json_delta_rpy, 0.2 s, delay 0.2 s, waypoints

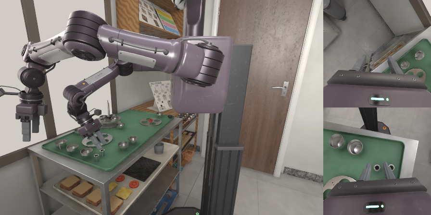R 473 -41 68, -49 8 -87, 18 98 -1, 36. L 661 129 203, 17 4 -99, 27 -96 0, 64. Base. Camera 201 698 464, -3 -96 -27, -100 2 1

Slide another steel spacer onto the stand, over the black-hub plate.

{"right": {"position": {"x": -0.5, "y": -1.9, "z": -3.2}}, "left": {"position": {"x": 0.0, "y": 0.1, "z": -0.1}}, "base": {"forward": -0.1, "left": 0.2, "turn_left": 0.0}}
